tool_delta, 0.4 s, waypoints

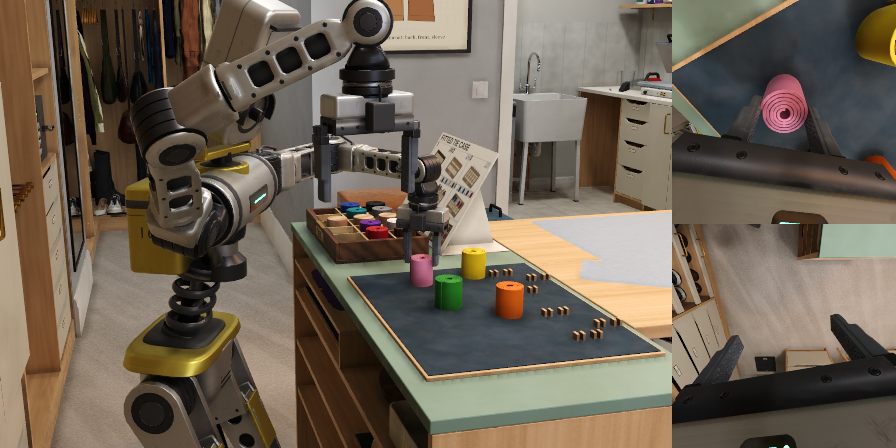R 39 211 1028, 0 100 0, 90 0 43, 110. L 192 533 1776, -1 100 0, 91 0 -41, 54. Base. Camera 602, 0 24 97, 100 1 0

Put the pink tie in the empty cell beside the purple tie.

L509488445499500500497 B500500500
